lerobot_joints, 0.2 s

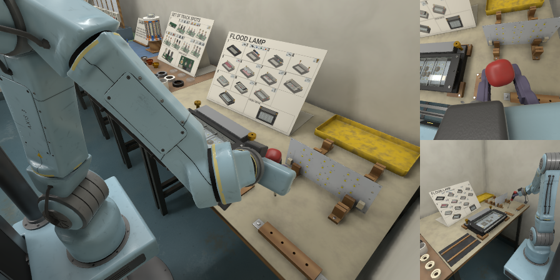R joints 52 8 -7 127 63 66 -146, 407 -266 163, 85 17 -50, 19 -98 0, 32. Torso joints 336. Base. Camera 99 -479 499, 48 63 -61, 78 -63 -3
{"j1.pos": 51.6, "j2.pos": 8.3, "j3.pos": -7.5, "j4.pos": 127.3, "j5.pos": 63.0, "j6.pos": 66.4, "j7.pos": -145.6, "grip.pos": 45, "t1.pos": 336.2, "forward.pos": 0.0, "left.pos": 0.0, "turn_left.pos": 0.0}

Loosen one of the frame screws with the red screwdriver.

{"j1.pos": 51.7, "j2.pos": 8.5, "j3.pos": -7.5, "j4.pos": 127.4, "j5.pos": 63.1, "j6.pos": 66.4, "j7.pos": -145.9, "grip.pos": 0, "t1.pos": 336.3, "forward.pos": 0.0, "left.pos": 0.2, "turn_left.pos": 0.0}
